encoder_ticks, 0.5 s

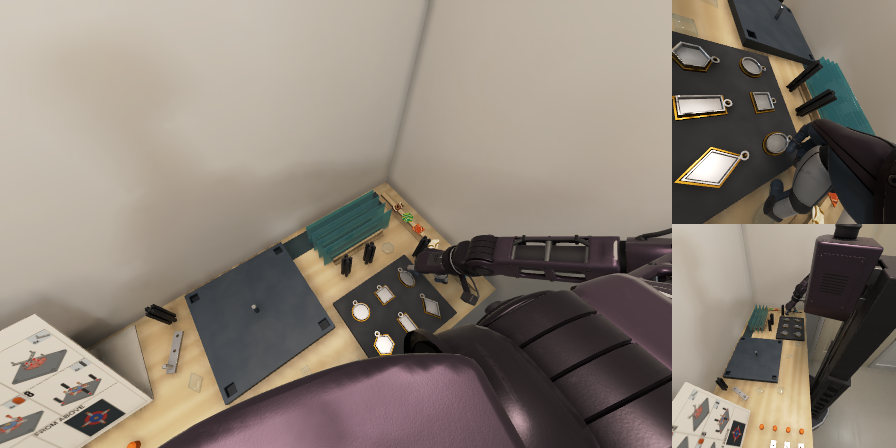R joints -18 81 -36 114 46 -22 -3, 269 -325 907, -7 -21 -98, 68 71 -20, 23, tips 13 14 90, 14 63 91, 6 36 62, -8 34 55, -18 33 50. Torso joints 847. Base. Camera 115 -26 1554, 50 -17 -85, -33 -95 0
1843,2972,1642,3347,2570,1793,2018,23,13,14,90,14,63,91,6,36,62,-8,34,55,-18,33,50,847,0,0,2048

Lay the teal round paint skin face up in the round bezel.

1417,2922,2058,3290,2269,1841,2596,24,14,14,90,14,65,92,6,36,63,-8,34,55,-18,33,49,848,0,0,2048
